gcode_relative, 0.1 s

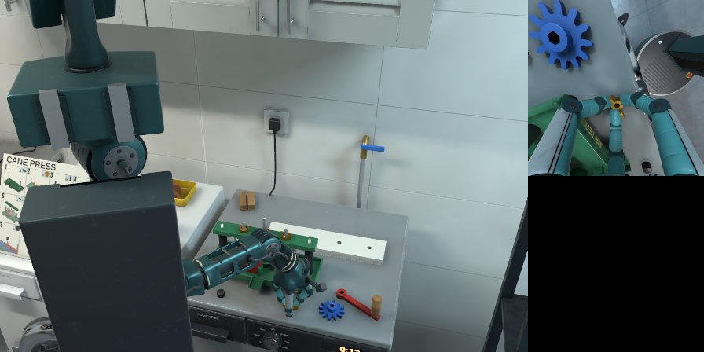R 217 -364 864, 0 0 -100, -17 99 0, 13, tips 0 -13 150, 14 8 151, -12 7 151. Base. Camera -782 -109 1929, 83 -16 -54, -20 -98 -2

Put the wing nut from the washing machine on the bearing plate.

G91 G1 X0.8 Y0.3 Z0.7 A0.0 B0.0 C0.0 S0.2
